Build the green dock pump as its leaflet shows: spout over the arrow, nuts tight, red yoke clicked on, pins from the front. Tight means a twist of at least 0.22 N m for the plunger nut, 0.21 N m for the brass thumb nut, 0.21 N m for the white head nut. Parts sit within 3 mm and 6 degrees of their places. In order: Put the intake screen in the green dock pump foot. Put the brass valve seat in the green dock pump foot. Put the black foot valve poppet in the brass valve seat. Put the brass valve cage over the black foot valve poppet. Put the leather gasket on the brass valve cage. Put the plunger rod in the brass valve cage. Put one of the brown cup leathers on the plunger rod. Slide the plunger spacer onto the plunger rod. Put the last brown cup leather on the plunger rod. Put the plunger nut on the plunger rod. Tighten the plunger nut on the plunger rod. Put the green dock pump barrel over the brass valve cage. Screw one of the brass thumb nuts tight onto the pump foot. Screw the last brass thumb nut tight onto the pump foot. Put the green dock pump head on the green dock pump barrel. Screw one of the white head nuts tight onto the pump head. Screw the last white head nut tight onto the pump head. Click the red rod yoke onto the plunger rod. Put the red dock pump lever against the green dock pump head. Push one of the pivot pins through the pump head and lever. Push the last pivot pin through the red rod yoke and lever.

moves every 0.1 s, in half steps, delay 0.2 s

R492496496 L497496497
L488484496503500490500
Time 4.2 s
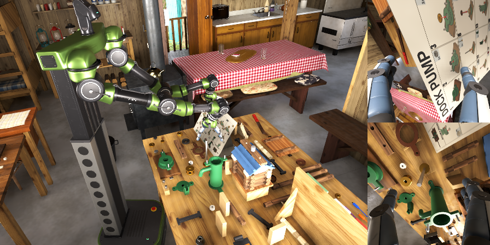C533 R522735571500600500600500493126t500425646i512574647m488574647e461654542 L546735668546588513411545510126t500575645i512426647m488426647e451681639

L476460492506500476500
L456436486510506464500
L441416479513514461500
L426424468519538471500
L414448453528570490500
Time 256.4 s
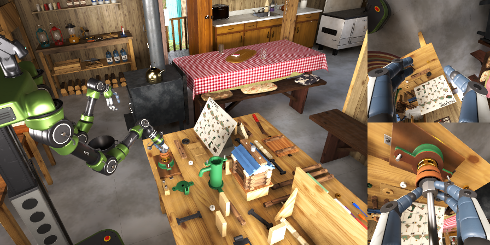C533 R447757579526592529429498570021t500480644i512518645m488520646e380710498 L368702639525596516519479596062t500540645i512461646m488461647e317719571

R499496496497540499500
hold
R500496496
hold
hold
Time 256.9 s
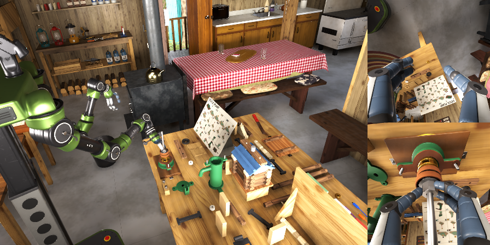C533 R447757579537592512469500595021t500480644i512518645m488520646e384702510 L368702639525596516519479596062t500540645i512461646m488461647e317719571

R500494496498494501500t500514495i500492498m500488496
R502492495498480501500t500505499i500497500m500496499
R504492494500444500500t500499500i500501500m500501500
R506494493500406500500t500498500i500502500m500502500
R505496492502378499500t500497499i500503499m500503499
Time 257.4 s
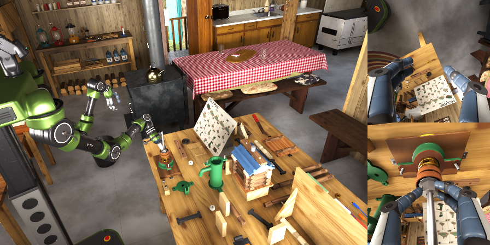C533 R447757579536592512467500595023t500480645i512519645m488520646e384702510 L368702639525596516519479596062t500540645i512461646m488461647e317719571

R505496492502364499500t500497500i500503500m500504500
R505498492501358497500t500494500i500506500m500506500
R507498495501356497500t500495501i500505501
R507498497503354497500
R508498499504358499500i500503501
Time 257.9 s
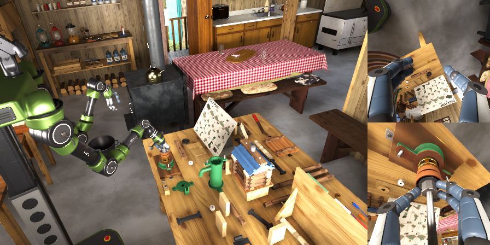C533 R448756579517593534412498548032t500475645i512524646m488525646e380713494 L368702639525596516519479596062t500540645i512461646m488461647e317719571

R508496499506372498500t500499500
R508496499506394498500i500502501
R506496500506428498500
hold
hold
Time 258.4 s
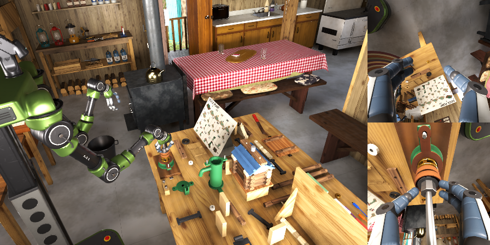C533 R448756579484593534408499461040t500471645i512528647m488528646e385714487 L368702639525596516519479596062t500540645i512461646m488461647e317719571

hold
hold
hold
R499500498500502500500t500504500i500495499m500496500
R497500499500506500500t500510500i500494499m500490500
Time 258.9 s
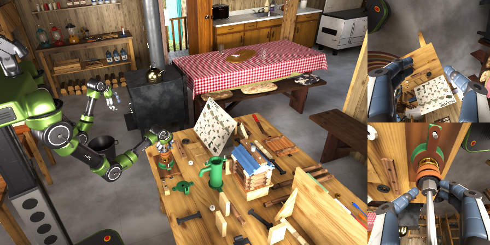C533 R449756579479592533416500446040t500471645i512529647m488528646e388713487 L368702639525596516519479596062t500540645i512461646m488461647e317719571

R497500499500514500500t500504500m500495500
R497500497500528500500t500504500i500499500m500495500
R495502498500560500500i500497499m500499499
R492502496500594500500t500507498i500495499m500496499
R490500497500620500500t500507498i500494499m500496499
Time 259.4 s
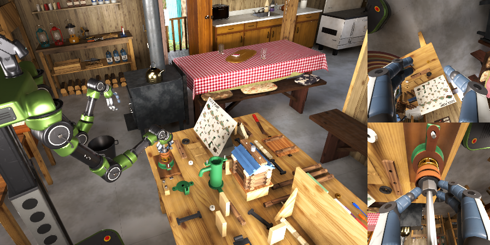C533 R449756579481592534413500451030t500476645i512527647m488521646e387714487 L368702639525596516519479596062t500540645i512461646m488461647e317719571

R492498496499634498500t500506498i500495499
R493498498499640496500t500506498i500495499
R493498498499642496500t500507498i500494499
R494498500499644496500t500508498i500493499m500497499
R494498500499640496500t500509497i500492498m500496499
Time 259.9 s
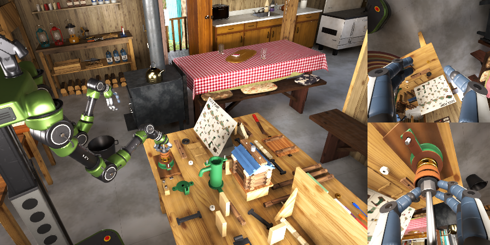C533 R448757579506592538402498521027t500478645i512526646m488519646e380715489 L368702639525596516519479596062t500540645i512461646m488461647e317719571

R494498500498626494500
R496498500497606497500t500510497i500490498m500495499
R497498499497572497500t500511496i500489497m500494498
hold
R498498494t500513496i500487497m500493498
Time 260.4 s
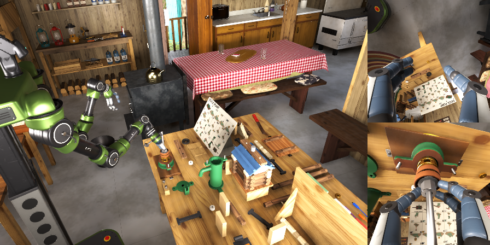C533 R447757579534592519453499588027t500479645i512526646m488518646e382705506 L368702639525596516519479596062t500540645i512461646m488461647e317719571

Rt500513495
Rt500514495i500486497m500492498
Rt500514495i500484496m500491497
Rt500511496i500488497m500493497
R498498494497496499500t500504499i500496499m500498499
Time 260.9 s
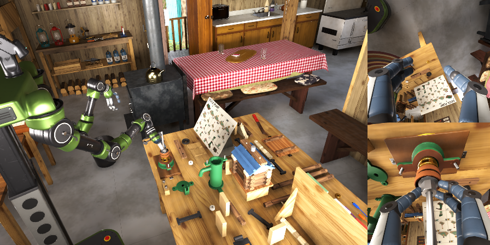C533 R447757579537592513469499595026t500479645i512527646m488518646e384702510 L368702639525596516519479596062t500540645i512461646m488461647e317719571

R495498493497484499500t500499500i500501500m500501500
R497498493497448499500t500498500i500502500m500502500
R499500492498408501500t500496500i500503500m500503500
R503498490500378500500t500496500i500504500m500503500
R505496492500362500500m500503500
R508496493501358497500t500497500i500501500m500505500
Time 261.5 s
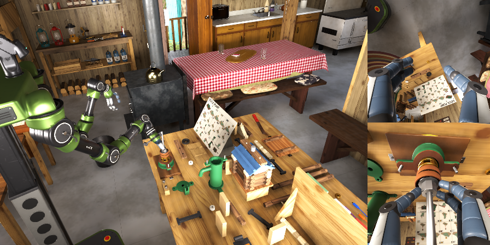C533 R447757579533592519450500587031t500477645i512529646m488521646e382706505 L368702639525596516519479596062t500540645i512461646m488461647e317719571

R509496495501356497500t500497500i500498500
R509496497504356499500i500497500m500504500
R510494498504358499500i500497500
R511494500506372498500
R510494503506394498500
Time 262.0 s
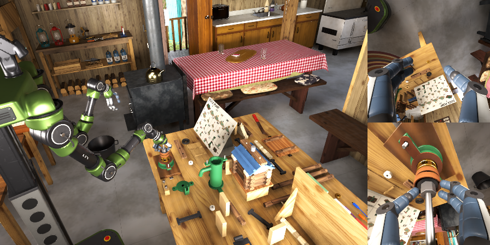C533 R447757578503593536401498511039t500472645i512530646m488527646e380715489 L368702639525596516519479596062t500540645i512461646m488461647e317719571

R507494502506430498500
hold
R500496500502484499500
R499498498
hold
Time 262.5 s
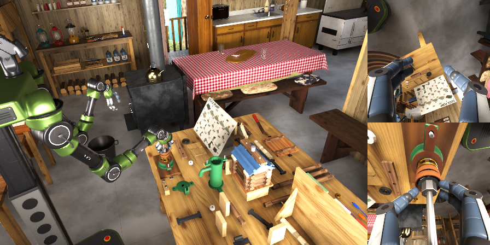C533 R448756579480593532414499449039t500472645i512528646m488528646e387714487 L368702639525596516519479596062t500540645i512461646m488461647e317719571

hold
R499500498503500501500t500503500i500496500m500496500
R497500499503504501500t500507500i500493500m500493500
R497500499503512501500t500506499i500495499m500495499
R497500499502526499500t500502499i500497499m500499499
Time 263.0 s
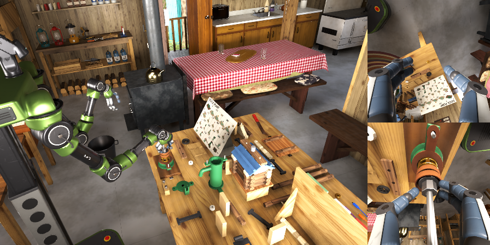C533 R448756579479592532416500446038t500472645i512528646m488527646e387713487 L368702639525596516519479596062t500540645i512461646m488461647e317719571

R497500497500560500500t500500499i500497499
R494500496500596500500t500501499i500496499m500501500
R492500496500624500500t500502499m500499500
R493498498499640498500t500503499i500495499m500498500
R495498498499648496500t500507499i500493499m500495500
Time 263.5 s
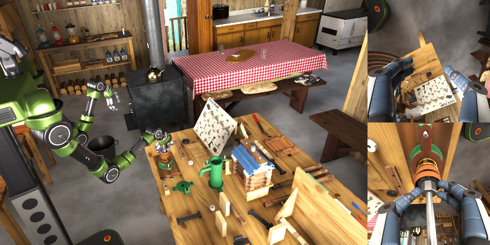C533 R448757579487592537405498469031t500477644i512527646m488523645e384715486 L368702639525596516519479596062t500540645i512461646m488461647e317719571

R496496500500650496500t500507499m500496499
R498496501498638494500t500502500i500496500m500500501
R498496501498618494500m500501500
R499496498496582495500t500503499i500495499
R499498496t500503500i500493499m500499500
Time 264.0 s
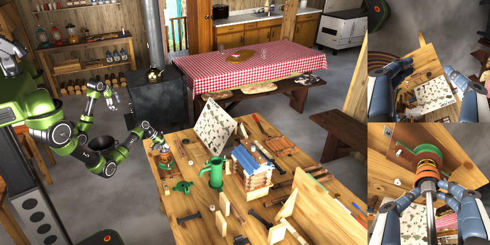C533 R447757579521592533419498558029t500478644i512526646m488521645e380712495 L368702639525596516519479596062t500540645i512461646m488461647e317719571

Rt500505499m500498500
Rt500504499m500499500
R500500496500502500500t500504499m500499500
Rt500505498i500491498m500498499
Rt500506498i500490498
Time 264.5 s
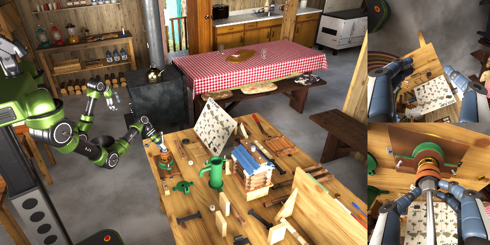C533 R447756579532592522444500583029t500478645i512528647m488520646e381708503 L368702639525596516519479596062t500540645i512461646m488461647e317719571

R499498498t500507498m500497499
Rt500507498i500489497m500496499
Rt500508498i500488497
Rt500509497i500487497m500495499
Rt500510497i500486497m500495499
R500500496t500511496m500494498
Rt500512496i500485496m500493498
hold
Rt500514496i500483496m500492498
Lt500501500i500499500m500499500
R499498496499496498500t500506498i500492498m500496499 L509508490490494491500t500509500i500491500m500491500
R498498494497488499500t500499500i500500499m500500499 L526526478473484478500t500510500i500490500m500490500
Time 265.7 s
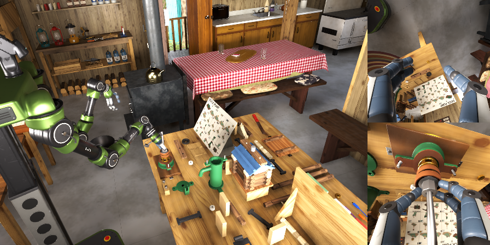C533 R447756579532592522444499583027t500479644i512528647m488519646e381708503 L368702639525596516519479596062t500540645i512461646m488461647e317719571

R498498494497474497500t500498500i500501500m500501500 L544548464449472461500
R500498494497456499500t500497500i500503500m500503500 L562566449429460447500
R500498494499434498500t500497500i500503500m500503500 L574576440412454441500
R502498495500414500500i500503500 L582580433402448438500
R504498494500398500500 L584578428395448443500
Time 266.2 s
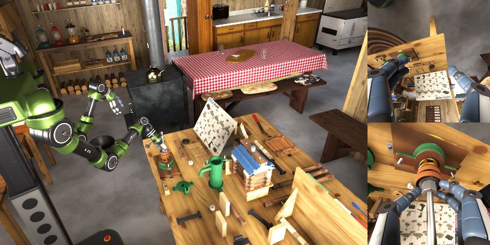C533 R447757578529592526432501573032t500476645i512529647m488522646e380709500 L376709634543590496503503600081t500550645i512451646m488452647e315720570

R507496495502388499500t500498500i500499500m500503500 L587580423391448447500
R507496497502384499500t500497501i500497500m500504501 L589578418386450453500
R508496499502384499500 L589578411384452458500
R508496499502390499500 L586576404380456464500
R508496499504402499500t500499500m500502500 L584576398379458466500
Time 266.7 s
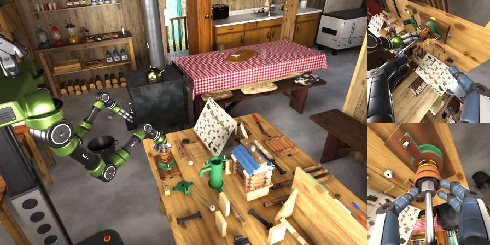C533 R447757579504593537401499513038t500473645i512530647m488526646e380715489 L394724619578552465485569571082t500550645i512451646m488452647e309722564

R506496500504416499500t500499500m500501500 L580574395376462470500
R504496500504430499500 L575572393374464472500
R504496499502450499500 L569570393374464477500
R502496499502470499500 L564570397373464481500
L558572404374464487500
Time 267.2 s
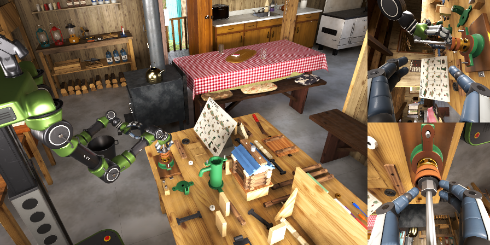C533 R448757579482592534411500455040t500471645i512529647m488528647e385714487 L411737600594502466496600494082t500550645i512451646m488451647e303724555

R499498498 L550578411373462492500
L545582419373462498500
L541590427374460504500
L541594433376462512500
L543596439380464517500
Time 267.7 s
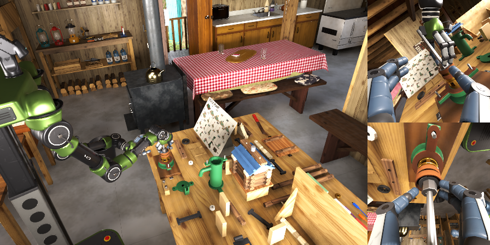C533 R448756579479592533416500447040t500471645i512529647m488528647e387714487 L422751583598479501514562423082t500550645i512451646m488451647e299724548

L553582454404472517500
L571558478434482512500
L578532499464490507500
L576514510
L567504513
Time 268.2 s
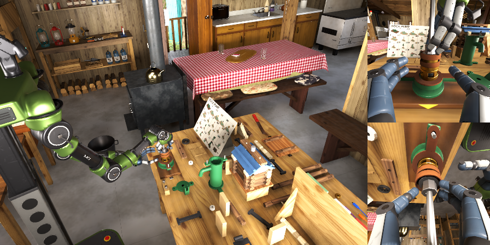C533 R448756579480592533415500447040t500471645i512529647m488528647e387714487 L433767575595498530530503405082t500550645i512451646m488451647e302724549

L557500515
L543498512
hold
hold
hold
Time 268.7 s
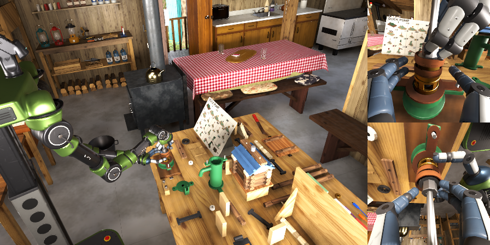C533 R448756579479592533415500447040t500471645i512529647m488528647e387714487 L445768578595500531531500405082t500550645i512451646m488451647e316722554

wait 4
L498498501
hold
hold
hold
Lt500499500i500501500m500501500
Lt500490500i500510500m500509500
Lt500488500i500512500m500512500
Lt500488500i500512500m500512500
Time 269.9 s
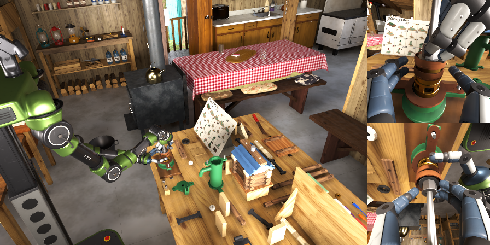C533 R448756579479592533415500447040t500471645i512529647m488528647e387714487 L446768579595500531531500405078t500548645i512453646m488453647e318722554

Lm500507500
Lt500491499i500507499m500506499
Lt500481496i500514498m500514498
Lt500471491i500521495m500522495
Lt500471491i500521495m500523495
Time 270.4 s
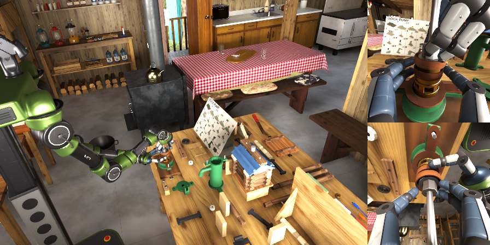C533 R448756579479592533415500447040t500471645i512529647m488528647e387714487 L446768579595500531531500405054t500536645i512465646m488465646e318722554

Li500522495m500523494
Ri500499499 Lt500475493i500520496m500522495
Lt500477494i500518496m500520496
Ri500498499 Lt500479495i500517497m500519496
Lt500480495i500516497m500518496
Ri500499500 Li500515497m500517496
Rt500501500i500500501m500499500 Lt500481496i500514497m500517497
R497500499t500509500i500501500m500491500 Lm500516497
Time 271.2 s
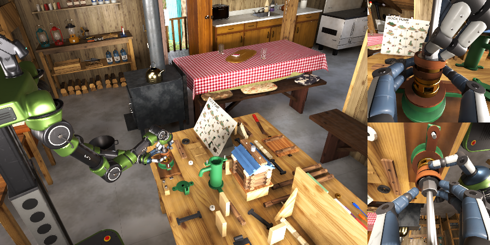C533 R448756579479592533415500447040t500471645i512528646m488528647e387714487 L446768579595500531531499405050t500533645i512467646m488466646e318722554

R497502499t500504499i500498499m500497499 L500496500t500482496
R500502500t500504499i500496499m500497499 L501496502
L503496503
R502500499
L503498501
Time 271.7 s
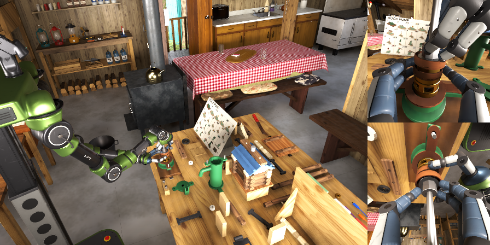C533 R448756579479592533415500447032t500476645i512528646m488523646e387714487 L446768579595500531531499405050t500534645i512467646m488466646e318722554

hold
hold
R500500500500502500500
R500500500500506500500
R497500499500512500500
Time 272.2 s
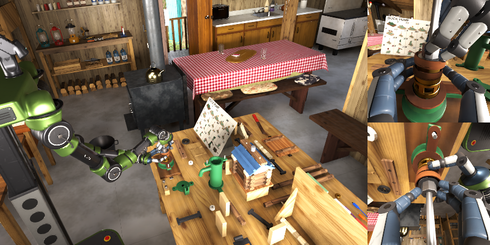C533 R449757579479592533415500447032t500476645i512528646m488523646e387713487 L446768579595500531531499405050t500534645i512467646m488466646e319721555

R497500499499520498500
R497500497501530497500
R497500497501538497500
R496500500502546499500
R496500500502548499500
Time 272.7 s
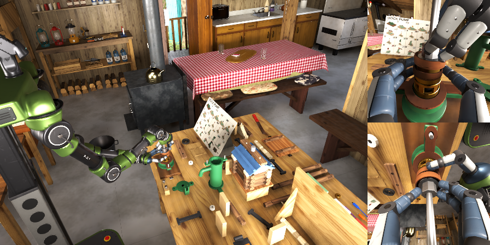C533 R449757579483592534410500457031t500477645i512527646m488523646e386714487 L446768579595500531531499405050t500534645i512467646m488466646e319721555

R496500501502550499500
R496500501501550497500t500503499i500495500m500497500
R494500502501550497500t500504499i500494500
R494500502501550497500t500505499i500494500m500496499
R495500504502544499500t500505499i500494500m500495499
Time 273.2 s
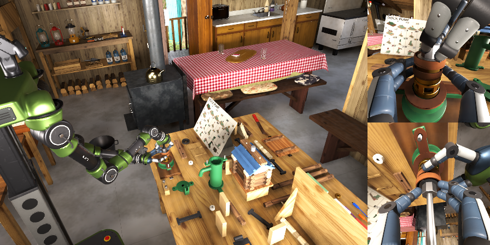C533 R449757578495592538401500487029t500478644i512525645m488523646e382715486 L446768579595500531531499405050t500533645i512467647m488465647e319721555

R497500503502536499500t500507498m500493498
R500502504502526499500t500507498i500496500m500492498
R498500501500522500500t500508498i500495499m500490498
R498498501500518500500t500508498i500495499m500489497 Lt500484497
R496498500500518500500t500509498i500495499m500487497
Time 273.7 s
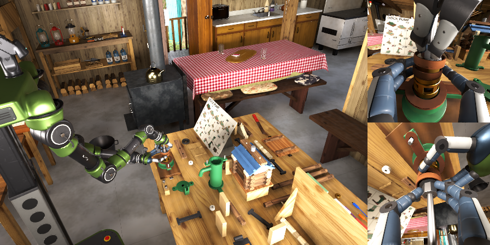C533 R448757578505592538401500512023t500480644i512519645m488523646e380716487 L446768579595500531531499405050t500533645i512467646m488465647e319721555

R496498500499522498500t500510497i500495499m500486496
R496500500500532500500t500511497i500495499m500486496
R496500500500540500500t500512496i500494499m500485496
R496498500500546500500t500513495i500493498m500484495
R496498501500548500500 Li500513497m500516497
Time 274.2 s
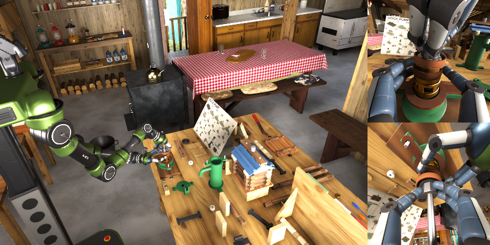C533 R448757578511592537404501527021t500481644i512517645m488522646e379715489 L446768579595500531531499405050t500533645i512467646m488465647e319721555

R496498501499550498500t500515494i500492497m500483494
R498498501499550498500 Lt500484497
R497500499501550497500t500516494i500490497m500481494
R499498498502542499500
Rt500518493i500489496m500480493
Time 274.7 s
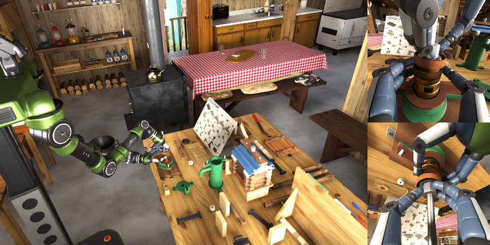C533 R448757578523592531419501558020t500482644i512517645m488522646e379712495 L446768579595500531531499405050t500533645i512467646m488465647e319721555

R499498498500514500500i500488496m500479493
Rt500519492i500488495m500478492
Ri500487495
hold
hold
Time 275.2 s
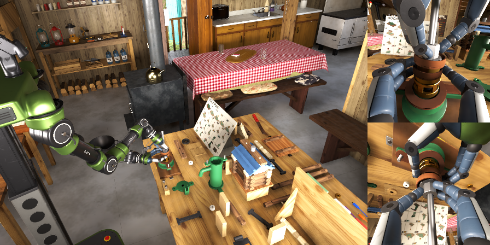C533 R447757578527592529426500567020t500482644i512516645m488522647e380711497 L446768579595500531531499405050t500533645i512467646m488465647e319721555

Rt500509497i500494498m500489497
R501496497500498500500t500499500i500501500m500500501 Lt500485497i500512498m500515497
R501496497500492500500t500498500i500502500m500502500
R501496497500486500500t500497500i500503500m500503500
R502498499500460500500t500497500i500504500m500503499
R504498499500428500500t500494500i500508500m500504499
R506500498500400500500t500494501i500509501
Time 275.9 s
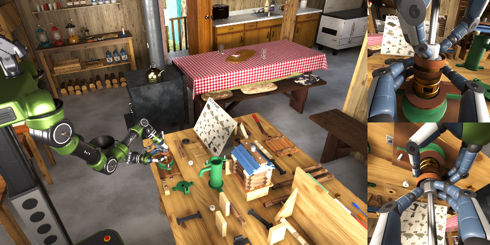C533 R448757578525592529424500565025t500480644i512518645m488524647e380711497 L446768579595500531531499405050t500533645i512467646m488465647e319721555

R507500495500382500500t500495501i500507501m500501500
R505500496502376499500i500506501
R506500498502374499500i500505502
R506500498501382497500i500505502
R506502498503396497500t500499500i500506502
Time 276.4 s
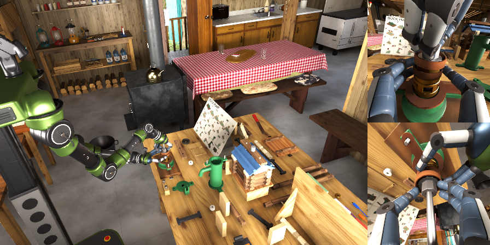C533 R448756579503593538401499510037t500473645i512525645m488528646e381715489 L446768579595500531531499405050t500534645i512468646m488465647e319721555

R506502498503424497500 Lt500485497i500510498
R503502497504454499500 Lm500514497
Ri500505501
R500504494 Lm500513498
hold
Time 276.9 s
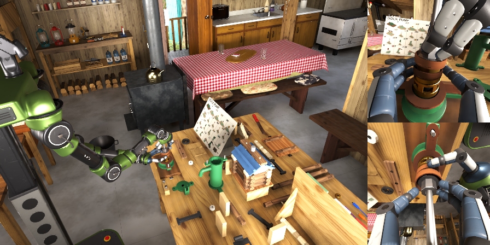C533 R449756580481592533414500450039t500472645i512528647m488527647e387713488 L446768579595500531531500405050t500534645i512469646m488466646e319721555

Ri500503501
Ri500502501m500499500
Rt500509500i500491500m500491500
Rt500503499i500497499m500497499
Rt500513496i500488497m500490497
Rt500522491i500479493m500483494
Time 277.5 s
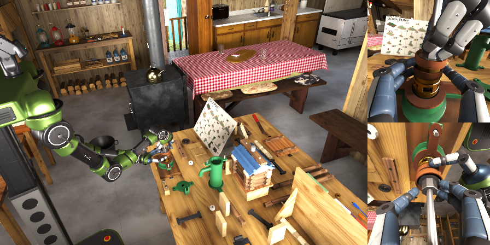C533 R449756580480592534415501447037t500473645i512528647m488525647e387713488 L446768579595500531531500405050t500535646i512469646m488466646e319721555

Rt500527488i500474492m500479493
Ri500482494m500479493
Rt500524489m500479492
hold
hold
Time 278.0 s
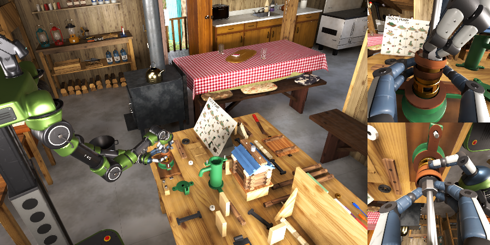C533 R449756579480592533416501446021t500481643i512519645m488519645e387713487 L446768579595500531531500405050t500534645i512469646m488466646e319721555

Lt500485497i500508499
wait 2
R497502497498502501500
R496502495498506501500
R496502495498514501500
R496502495500522500500
R496502495500530500500
R495502493500538500500
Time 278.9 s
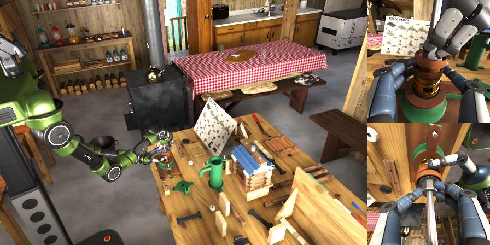C533 R449756579481592534414500450021t500481643i512519645m488519645e387713487 L446768579595500531531500405050t500534645i512469646m488466646e319721555

R493502494500544500500
R493502494500548500500
R494502496500550500500
R496502495500552500500
R494502496500552500500
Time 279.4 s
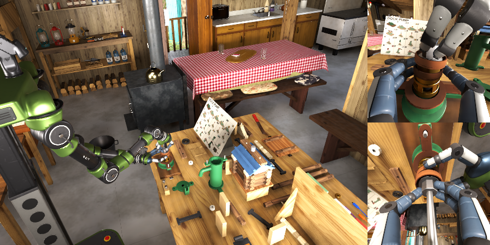C533 R449756579490592538404501473021t500481643i512519645m488519645e384715486 L446768579595500531531500405050t500534645i512469646m488466646e319721555

R494502496500552500500
R494502496497550499500
R494500496497550499500
R494500496498550501500
R494502496500552500500
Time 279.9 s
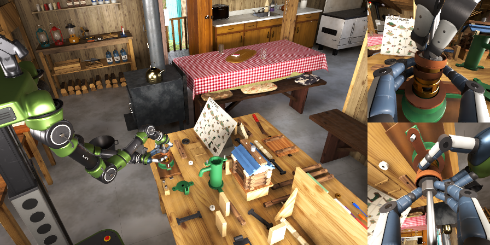C533 R448756579503592539400500506021t500481643i512519645m488519645e380716487 L446768579595500530530500405050t500534645i512469646m488466646e319721555

R494502496500552500500
R494502496499552498500
R494502496499550498500 Lt500486497i500507499m500512498
R494502496499550498500
R494500496500550500500
